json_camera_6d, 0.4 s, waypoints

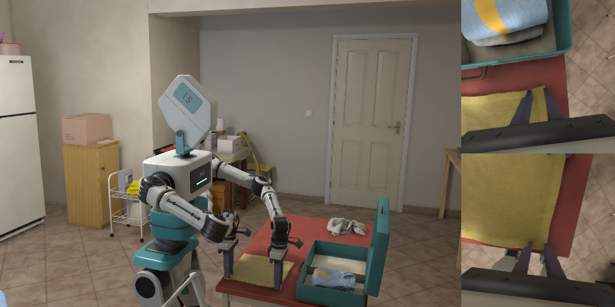R -9 521 1781, 0 98 21, -34 20 -92, 30. L 197 540 1694, -1 98 20, -35 19 -92, 30. Base. Camera 895, 0 -98 -21
{"right": {"position": [-0.009, 0.521, 1.781], "rotation": [0.939, 0.073, -0.336, -0.343, 0.196, -0.919], "gripper": 0.030}, "left": {"position": [0.197, 0.540, 1.694], "rotation": [0.938, 0.076, -0.337, -0.346, 0.187, -0.920], "gripper": 0.030}, "base": [0.000, 0.000, 0.000]}

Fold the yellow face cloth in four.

{"right": {"position": [-0.009, 0.527, 1.781], "rotation": [0.939, 0.073, -0.336, -0.344, 0.195, -0.919], "gripper": 0.030}, "left": {"position": [0.197, 0.545, 1.695], "rotation": [0.938, 0.076, -0.337, -0.345, 0.187, -0.920], "gripper": 0.030}, "base": [0.000, 0.000, 0.000]}
